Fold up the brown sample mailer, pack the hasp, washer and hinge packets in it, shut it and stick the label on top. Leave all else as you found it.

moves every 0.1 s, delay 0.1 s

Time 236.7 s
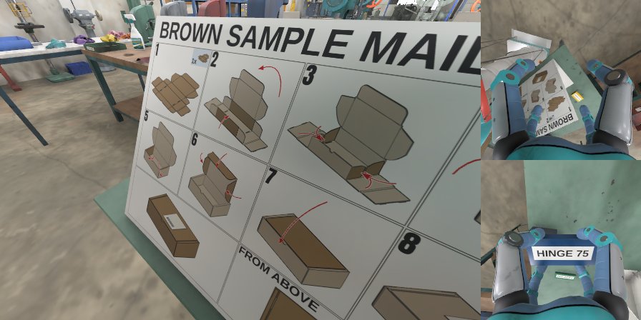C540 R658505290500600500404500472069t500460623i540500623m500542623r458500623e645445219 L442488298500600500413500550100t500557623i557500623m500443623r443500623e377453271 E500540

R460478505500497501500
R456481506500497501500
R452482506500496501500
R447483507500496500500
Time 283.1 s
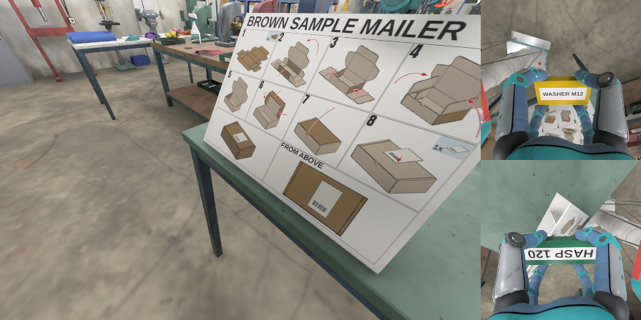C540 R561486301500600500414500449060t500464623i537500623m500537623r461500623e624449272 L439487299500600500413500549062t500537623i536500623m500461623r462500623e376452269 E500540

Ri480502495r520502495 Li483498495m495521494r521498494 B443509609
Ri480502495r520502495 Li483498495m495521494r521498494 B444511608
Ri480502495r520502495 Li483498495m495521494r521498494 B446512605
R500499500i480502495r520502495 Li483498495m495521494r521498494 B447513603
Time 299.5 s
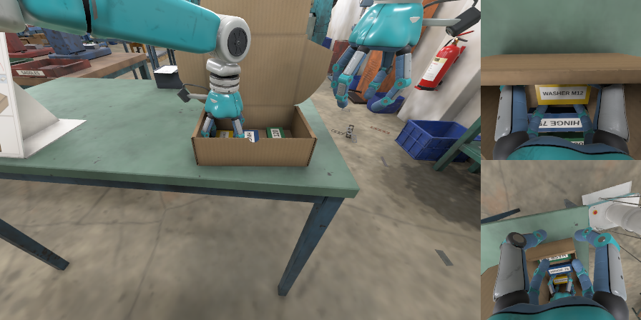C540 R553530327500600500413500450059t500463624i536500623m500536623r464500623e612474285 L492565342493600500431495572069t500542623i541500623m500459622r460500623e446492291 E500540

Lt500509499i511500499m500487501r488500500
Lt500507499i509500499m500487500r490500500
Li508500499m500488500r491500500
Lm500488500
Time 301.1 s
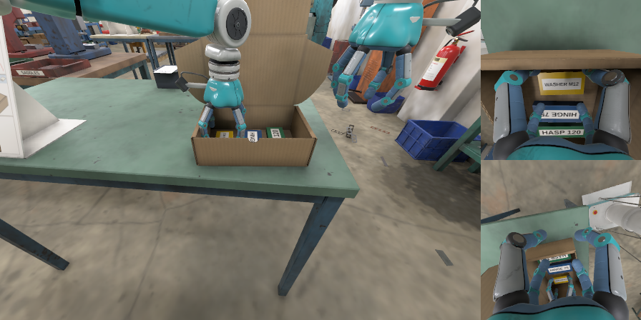C540 R553530327500600500413500450059t500463624i536500623m500536623r464500623e612474285 L492559342494600500431496572084t500549623i548500623m500451623r452500623e444489292 E500540

R500498498 L501470499500500498500m500501500
L501458500500500497500
R500499498 L501455499500500496500i499500500
L490462493500497497500t500492500i492500500m500508500r508500500
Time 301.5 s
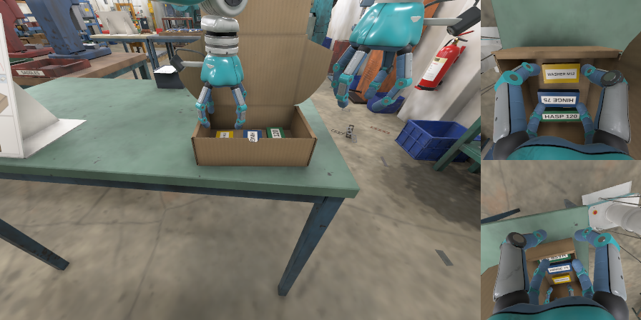C540 R553530326500600500413500450059t500463624i536500623m500536623r464500623e612474285 L492544342499600500431499572082t500547623i548500623m500452623r452500623e438482294 E500540

L472475484500493498500t500499500i498500500m500502500r502500500
L459484477500490499500t500494499i491500499m500509499r509500499e443494498
R499498499 L454485475499488500500t500495500i495500500m500505500r505500500e442492493
L455485475499488500500t500495500m500505500r505500500
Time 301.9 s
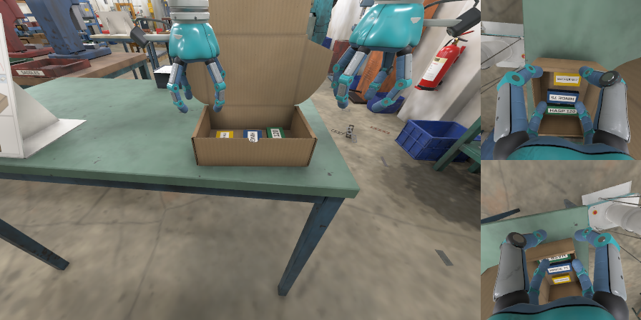C540 R553530326500600500413500450059t500463624i536500623m500536623r464500623e612474285 L477535334500600501421500562069t500542623i541500623m500459623r459500623e416479294 E500540

L456486475499488500500t500495500i496500500m500505500r504500500
L465489480499491500500t500496499i494500499m500506499r506500499
L483494490t500491498i486500497m500514497r514500497
Lt500497500i496500500m500504500r504500500
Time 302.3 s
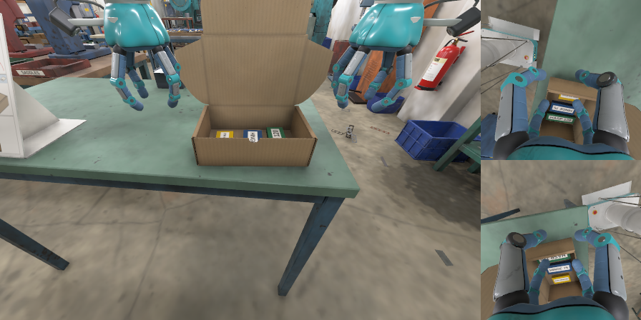C540 R553530326500600500413500450059t500463624i536500623m500536623r464500623e612474285 L463531327500600500414500552056t500535622i534500622m500466622r466500622e401477289 E500540

Lt500501501i502500501m500498501r498500501
hold
R501485502500497507500t500506499i495500500m500495500r505500500
R505461508501490518500
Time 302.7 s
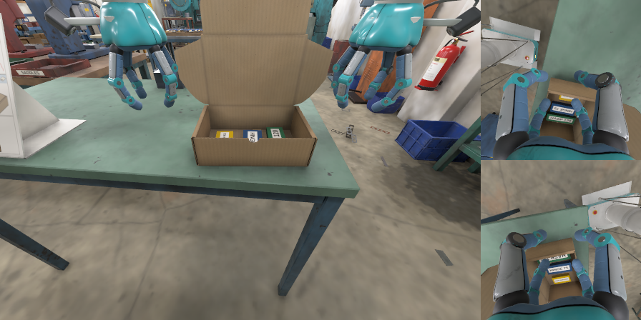C540 R553528327496600500414497448058t500464623i536500623m500535623r465500623e613474284 L463531327500600500414500552058t500536623i535500623m500465623r465500623e401477289 E500540

R506445514502486524500t500506500i495500500
R503444518502487524500t500505500i495500500m500495500r505500500 Lm500499500r499500500
R497448522501490519500t500502499i496500499m500496499r504500499
R494453525501493513500t500511496i483500494m500483494r517500494
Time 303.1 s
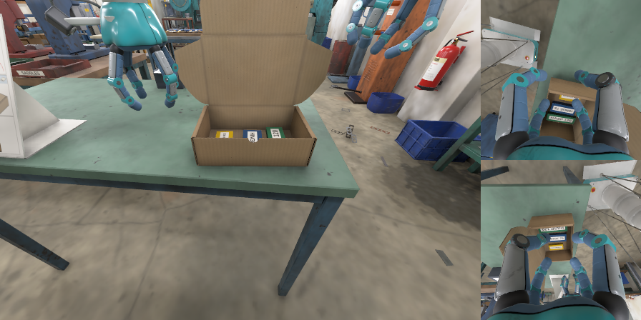C540 R553505335464593499431472434045t500471623i530500623m500530623r471500623e618470281 L463531327500600500414500552059t500536623i536500623m500464623r464500623e401477289 E500540

R489456529501496508500t500503499i495500499m500495499r504500499
R483458535500498503500t500510497i486500495m500486495r514500495
R477463538t500496502i507500503m500507503r493500503
R475472536
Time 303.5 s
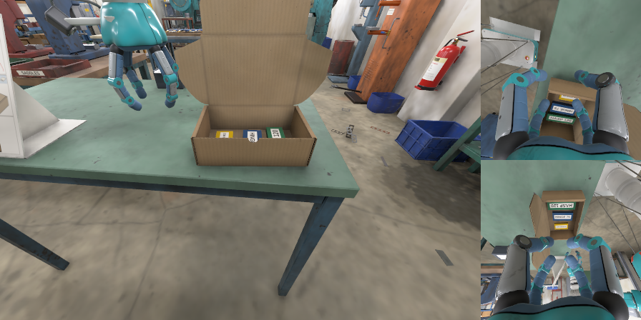C540 R546487349457590497436467430026t500479620i519500620m500519619r481500619e601462290 L463531327500600500414500552059t500536623i536500623m500464623r464500623e401477289 E500540

R477483530t500495503i508500504m500508504r492500504
R480497522
R482509515
R485517511
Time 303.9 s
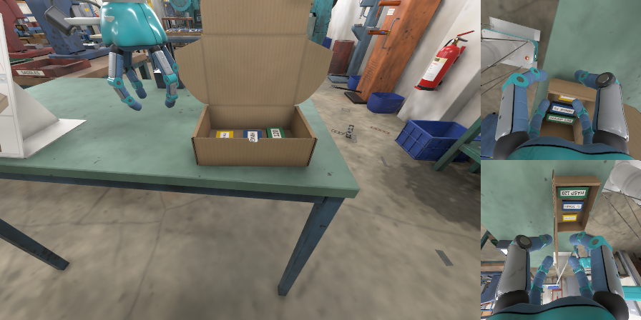C540 R537485360457590497436467430040t500473623i527500623m500527623r473500623e581457295 L463531327500600500414500552059t500536623i536500623m500464623r464500623e401477289 E500540

R487521507t500505500i494500500m500495500r506500500
R488522502t500506498i491500497m500492497r508500497
R490520499t500502500i498500500m500498500r502500500
R492517498t500505498i492500497m500492497r507500497
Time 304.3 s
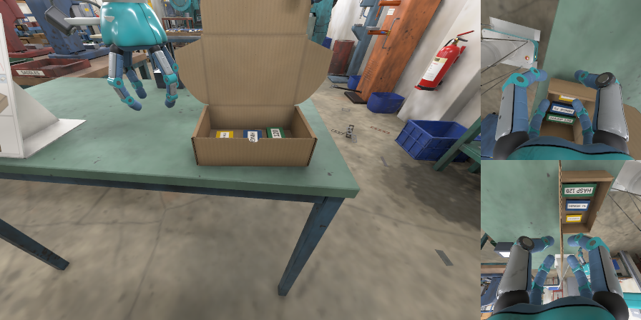C540 R532495362457590497436468430030t500478622i521500622m500521622r479500622e577462296 L463531327500600500414500552059t500536623i536500623m500464623r464500623e401477289 E500540

R494512499t500512495i484500493m500484493r516500493
R497505499t500504501i497500501m500497501r503500501
Rt500501502i500500503m500500503r500500503
Rt500498503i503500504m500503504r497500504
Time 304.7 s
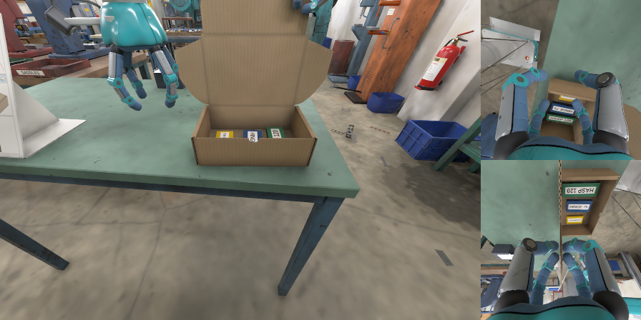C540 R530498362457590498436468431018t500484622i515500622m500515622r485500622e577464296 L463531327500600500414500552059t500536623i536500623m500464623r464500623e401477289 E500540

Rt500503501i498500502m500498502r502500502
Rt500505500i495500500m500495500r505500500
Rt500505500i494500500m500495500r505500500
Rt500505500i494500500m500494500r506500500
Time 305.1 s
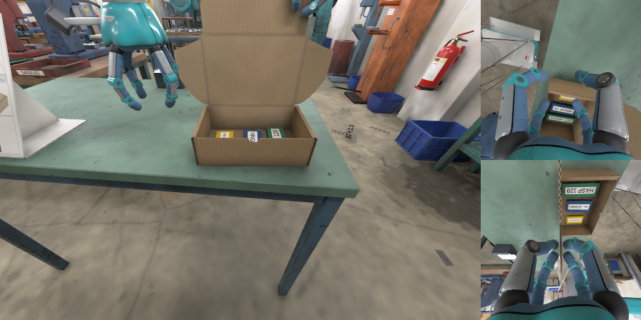C540 R530498362457590498436468431012t500487623i512500624m500513623r487500623e577464296 L463531327500600500414500552059t500536623i536500623m500464623r464500623e401477289 E500540

Rt500505500i494500500m500495500r505500500
Rt500505500i494500500m500494500r506500500
Rt500502499i496500498m500497498r504500498
Rt500512493i481500488m500482489r518500489
Rt500521484i469500474m500470475r530500475
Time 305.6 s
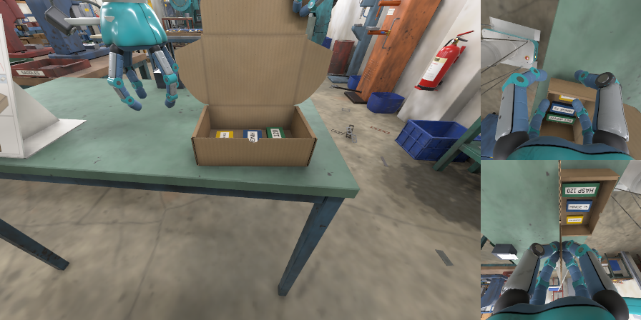C540 R530498362457590498436468431006t500490624i509500625m500510624r491500624e577464296 L463531327500600500414500552059t500536623i536500623m500464623r464500623e401477289 E500540

Rt500526480i464500466m500465468r535500468
R500498498502500499500i465500467r533500469e507498499 Le500500500
R500498497508500499500t500523482i466500468m500467470e525501497
R500499495515500500500
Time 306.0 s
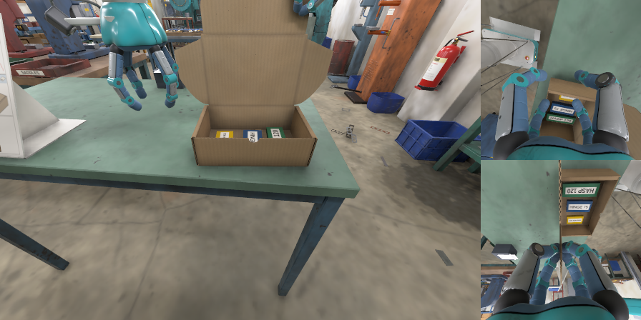C540 R530499362458591500435470430001t500493622i507500623m500507622r493500622e581464296 L463531327500600500414500552059t500536623i536500623m500464623r464500623e401477289 E500540

R501500492520500500500
R501501491523500500500
R501502491527500500500
R501504491532500500500
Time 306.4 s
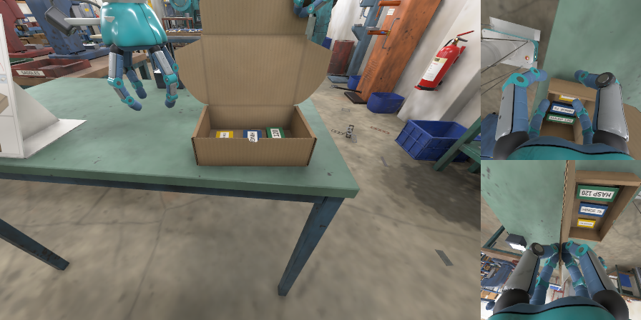C540 R530499359458587527435492424001t500493622i507500623m500507622r492500622e601468291 L463531327500600500414500552059t500536623i536500623m500464623r464500623e401477289 E500540

R501506491535500499500
R500508492535500499500
R499510493535499500500
R499512495534499500500
